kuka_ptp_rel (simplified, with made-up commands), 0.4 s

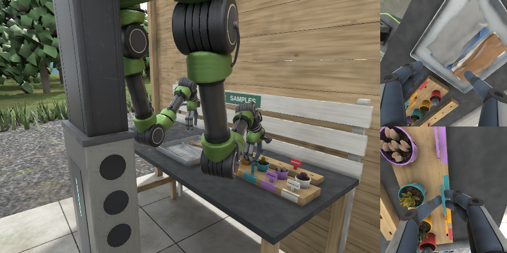R joints -28 13 98 -17 -77 -153, 543 -4 898, -5 0 -100, -100 0 5, 0, tips 0 -9 145, 12 8 147, -12 8 147. L joints 19 8 121 -10 -90 -168, 502 386 992, 0 0 -100, 82 57 0, 79, tips 0 49 145, 12 -47 147, -12 -48 147. Torso joints 654. Base. Camera -288 -658 1320, 58 78 -25, 80 -60 -1

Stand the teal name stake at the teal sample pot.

R: PTP_REL {A1 0.03, A2 -0.14, A3 -0.76, A4 -0.04, A5 0.87, A6 0.24}
L: GRIP(79.4)
